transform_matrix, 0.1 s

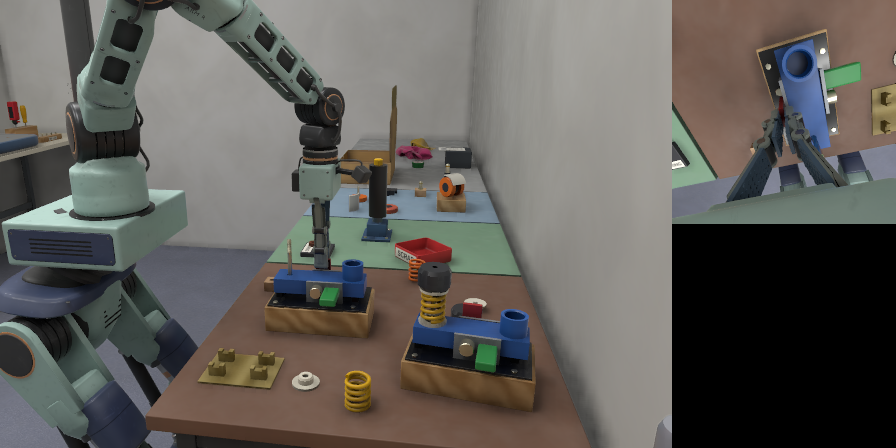R 415 55 117, 0 1 -100, 1 -100 -1, 5. Base. Camera 603 -909 483, -16 94 -29, 99 16 -1
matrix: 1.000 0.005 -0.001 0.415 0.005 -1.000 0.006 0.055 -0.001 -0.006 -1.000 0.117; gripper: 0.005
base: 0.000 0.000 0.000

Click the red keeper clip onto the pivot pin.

matrix: 1.000 0.005 0.000 0.414 0.005 -1.000 0.006 0.055 0.000 -0.006 -1.000 0.117; gripper: 0.023
